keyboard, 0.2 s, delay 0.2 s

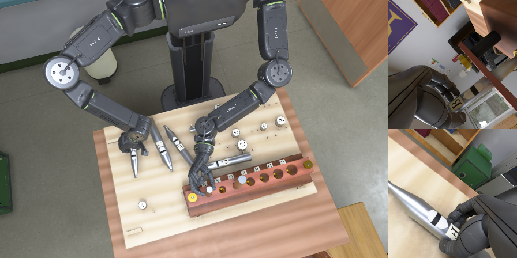R -245 1105 305, 18 98 3, -98 18 -12, 22, tips 12 22 104, 20 56 106, 6 57 105, -9 35 47, -18 35 43. L 38 929 122, 49 2 -87, 87 3 49, 24, tips 12 -21 105, 20 -58 106, 6 -57 105, -8 -33 55, -18 -32 50. Base. Camera 1133, -1 94 33, 100 1 0

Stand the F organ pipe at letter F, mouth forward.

R> r9 w1 x14 L> a5 r1 w8 x1
